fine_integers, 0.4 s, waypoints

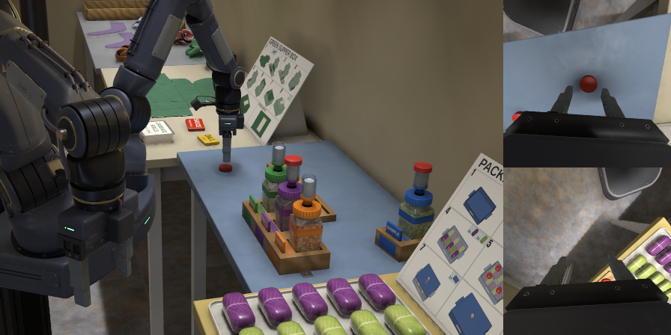R 353 -501 237, 0 0 -100, 24 97 0, 76. L 250 461 52, 0 0 -100, -30 95 0, 53. Base. Camera 727 -1217 742, -22 90 -39, 97 25 3
35288,-50137,23710,3729,31193,11,7562,24955,46149,5153,4776,-30998,21,5274,0,0,0

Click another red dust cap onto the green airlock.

35286,-50176,23683,3731,31199,12,7562,24695,46396,1438,4911,-31067,-28,5274,-6,7,3
